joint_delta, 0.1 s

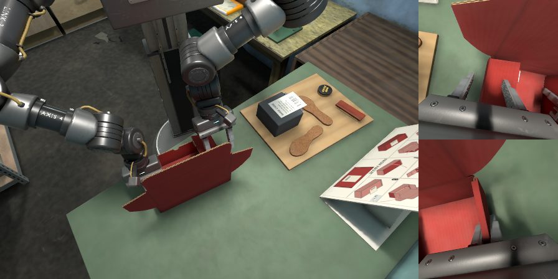R joints 76 31 -121 101 -40 -39 -35, 522 -221 24, 40 4 -92, 9 -100 0, 9. L joints 90 -6 -120 99 -69 -28 21, 502 17 122, 42 4 -91, 9 -100 0, 62. Torso joints 837. Base. Camera 832 -104 727, -52 14 -84, 34 94 -5

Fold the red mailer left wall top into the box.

R491501495496524484484498 L472475485447522496476501 T502 B500500500
